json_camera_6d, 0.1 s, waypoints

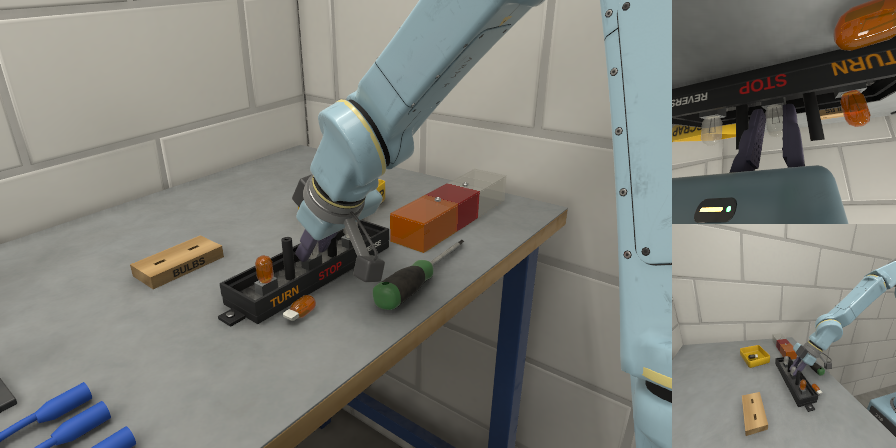R -35 32 675, -34 63 70, -70 34 -63, 21. Camera 352, -5 -91 -42
{"arm": {"position": [-0.035, 0.032, 0.675], "rotation": [0.634, 0.703, -0.322, -0.696, 0.337, -0.634], "gripper": 0.021}}

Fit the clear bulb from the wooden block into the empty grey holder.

{"arm": {"position": [-0.035, 0.031, 0.674], "rotation": [0.632, 0.701, -0.331, -0.701, 0.335, -0.630], "gripper": 0.022}}
